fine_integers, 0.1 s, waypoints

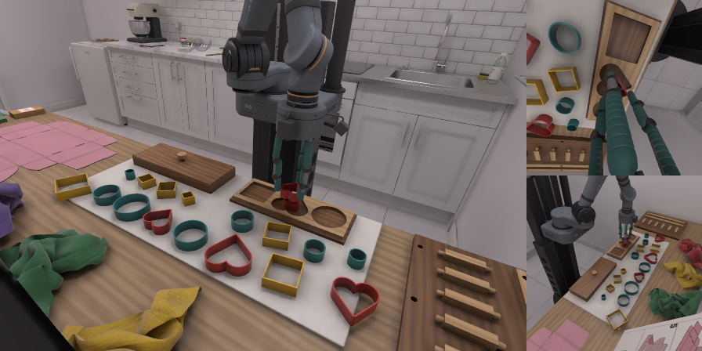R 360 230 78, 0 0 -100, -53 -85 0, 55. Camera 901 440 437, -76 -41 -50, -49 87 4
36020,23024,7769,-30148,8733,-62,5482

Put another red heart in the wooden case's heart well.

35771,23260,7341,-30295,8062,56,4944
